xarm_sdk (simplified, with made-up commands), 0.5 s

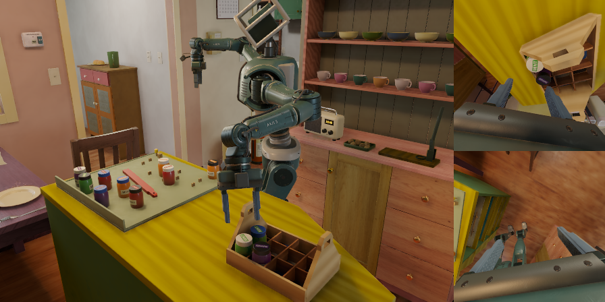R 399 -310 302, 0 0 -100, 0 -100 0, 110. L 99 808 149, -10 37 -92, -97 -25 0, 66. Base. Camera 54 1612 624, 9 -93 -34, -100 -10 -1
right.set_servo_cartesian([399.2, -309.9, 301.5, -180.0, 0.0, 0.0])
right.set_gripper_position(850)
left.set_servo_cartesian([98.6, 807.5, 149.3, 179.9, 22.7, -75.3])
left.set_gripper_position(509)
base.move(0.0, 0.0, 0.0)

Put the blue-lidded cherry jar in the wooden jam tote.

right.set_servo_cartesian([399.1, -309.7, 301.3, -180.0, 0.0, 0.0])
left.set_servo_cartesian([211.7, 755.3, 149.6, 179.9, 22.8, -88.9])
base.move(0.0, -0.1, 0.0)
